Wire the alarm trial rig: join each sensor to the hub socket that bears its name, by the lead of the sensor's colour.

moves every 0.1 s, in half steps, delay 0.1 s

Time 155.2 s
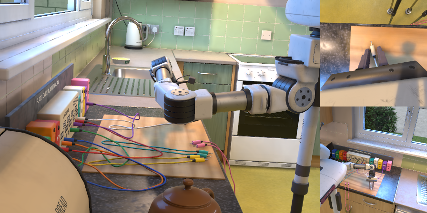C513 R533610682545588514528500404022e520572585

R500504500
R500504500500500500478
hold
hold
hold
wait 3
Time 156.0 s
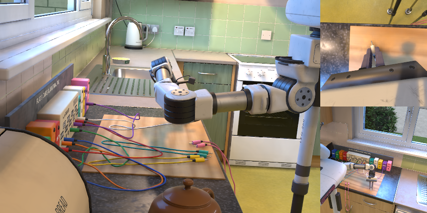C513 R533610681545588513528500404011e520572585

hold
hold
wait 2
R499494502
R499480502500496500500
R497456500500482500500
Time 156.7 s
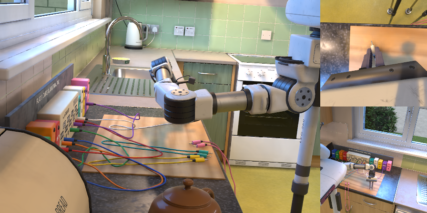C513 R533609681545588514528500404011e520572585

R490440497500468500500
R474442494500450500500
R458456488500436500500
R443474484501428498500
R433488481501424498500
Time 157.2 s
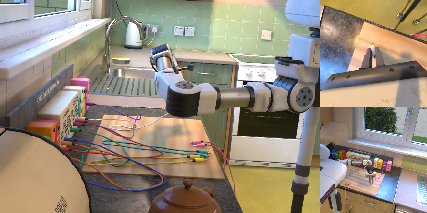C513 R528597680537589528560500420011e522565577

R427494481500422500500
R426496480502422501500
R427496479502422501500e523482457
R427496479500422500500e518476468
R427496481500424500500e515468476
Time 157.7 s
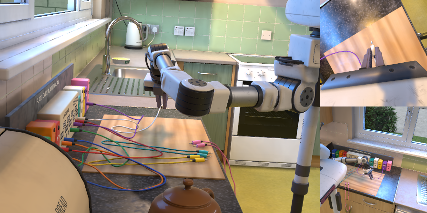C513 R508595675509588546598500480011e528560563

R427496481502422501500e510464488
R428494480502422501500e507462495
R427496479500422500500e501464506
R427496479500422500500e495460519
R428496480502422501500
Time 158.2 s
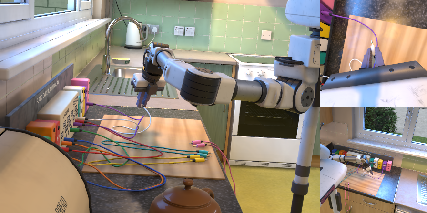C513 R489594670476588540586500550011e530551561

R428494480502422501500
R428494480500422500500
R427496481500422500500
R430500481502426501500
R432506485502442501500
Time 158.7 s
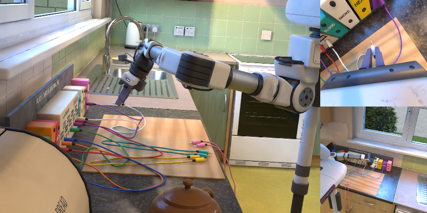C513 R469593665456588514531500595011e526542571

R435512488500460500500
R444518493500478500500
R453516497
R467512499
R480504499
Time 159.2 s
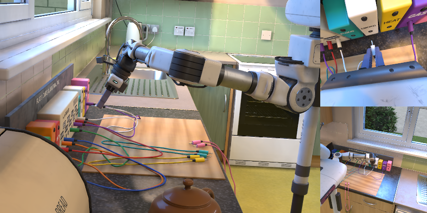C513 R453596662453588499499500600011e522543582

R492500501
R496500502
R499500502
hold
hold
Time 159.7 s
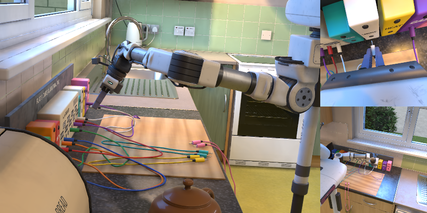C513 R450597662453588499499500600011e521544583

R498502499
R497506500
R494514501
R492516501
R487516500
R486512499
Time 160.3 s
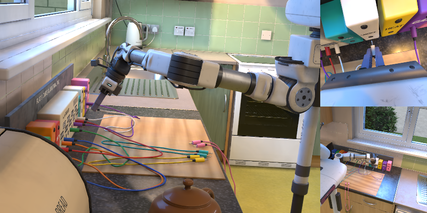C513 R449599662453588499499500600011e521545584

R486506499
R484502500
R483500502
R482500500
R480500499502500501500
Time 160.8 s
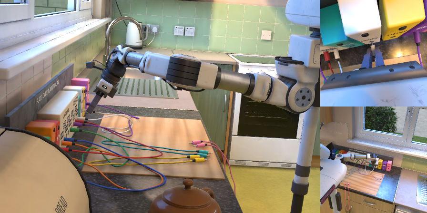C513 R445601662453588499499500600011e520547586

R480500499
R480500499
R480500499
R484500500
hold
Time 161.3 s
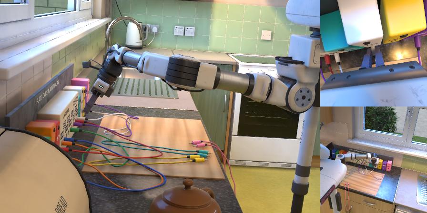C513 R442601662454589499499500600011e520547587

hold
hold
R487500500
R494500501
R503500500
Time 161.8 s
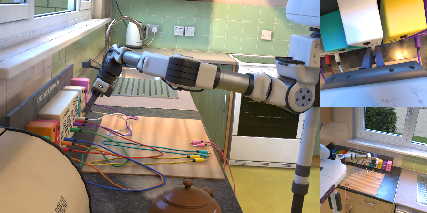C513 R442601662455589499499500600011e520547588

R504500501
hold
hold
R503500500500500500510
R503500500500500500509
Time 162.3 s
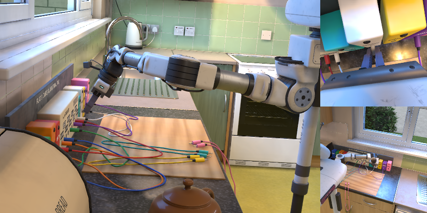C513 R442601662452588500499500600011e520547586

hold
hold
hold
hold
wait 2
R504492501
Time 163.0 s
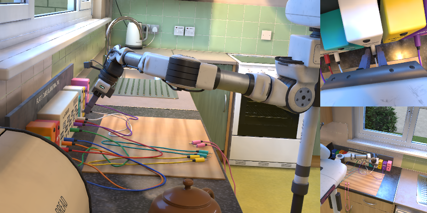C513 R443601662452588500499500600020e520547586

R513484500
R527472499
R541466498498504499500
R554468485500520497500
R562476469499536494500
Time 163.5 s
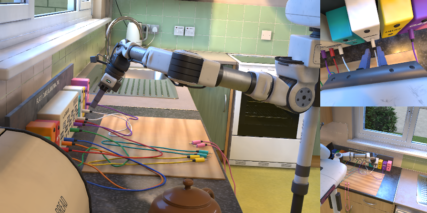C513 R450594662453588501502500600020e521544583

R568488450498554493500
R568498440498568493500
R566502433496574492500
R566502433496576492500
R566504433495578493500
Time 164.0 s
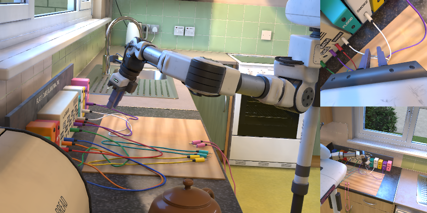C513 R467592647465591523555500584020e533545558

R567504431494578495500e550540433
R567502431492578494500e546538445
R567502431492578494500e544534453
R567502431491578495500e540528461
R567504431491576498500e534528468
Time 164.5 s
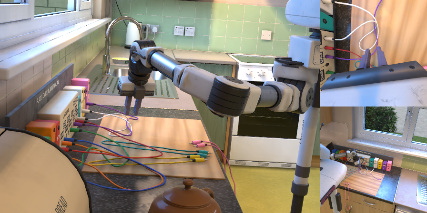C513 R486592628490594534596500527020e546554541

R567502431491576498500e535518470
R569504432490578500500e536512472
R567502431492578501500e532516477
R567500431492578501503e535504477
R567502431492578504500e550474471
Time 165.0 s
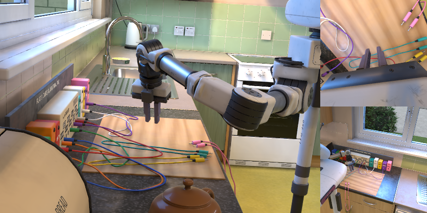C513 R503592610511596526591501458020e556559532

R567504431492578504500e561442470
R566500430492576504500e571428471
R567500431493576505500e573442475
R565504434496574505500e579452477
R559508438496568505500e573472480
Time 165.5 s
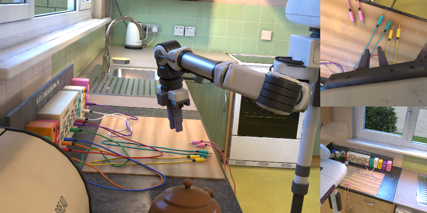C513 R522593592519598509541500409023e573547525

R547518453497552503500e560488484
R533528470499536502500e545488490
R517530486499518502500e528490495
R508522496
R503514500500500500500
